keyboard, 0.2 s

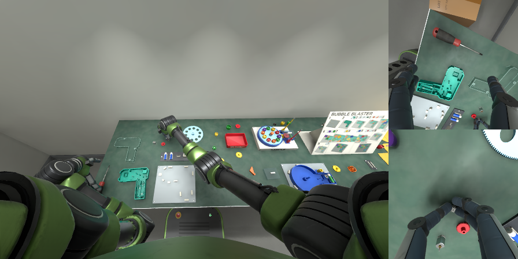R -196 798 501, 1 100 0, 77 0 -64, 2, tips 0 -11 146, 12 6 147, -12 10 147. L -480 652 192, 0 100 1, -34 -1 94, 126, tips 0 75 145, 12 -74 147, -12 -74 147. Base. Head 0 54. Camera 1565, 0 81 58, 100 0 0

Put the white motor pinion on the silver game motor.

R> x2 thumb 0 -1 -1 index 0 1 -1 middle 0 1 -1
